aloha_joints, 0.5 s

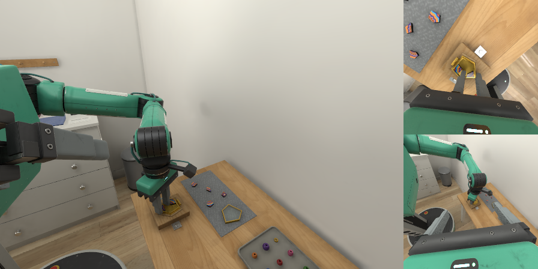R joints 35 62 14 138 -61 86 -21, 361 -249 336, 29 76 -58, 95 -15 27, 110. L joints 76 13 -84 106 -103 96 50, 468 -51 38, 1 0 -100, -66 -75 -1, 24. Torso joints 543. Camera 484 -444 453, 22 87 -45, 97 -25 0
[1.331, 0.221, -1.467, 1.842, -1.794, 1.681, 0.870, 0.22, 0.612, 1.088, 0.245, 2.403, -1.058, 1.504, -0.375, 1.00, 0.543]

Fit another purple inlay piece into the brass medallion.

[1.346, 0.227, -1.453, 1.833, -1.774, 1.692, 0.854, 0.20, 0.613, 1.088, 0.244, 2.403, -1.058, 1.503, -0.375, 1.00, 0.543]
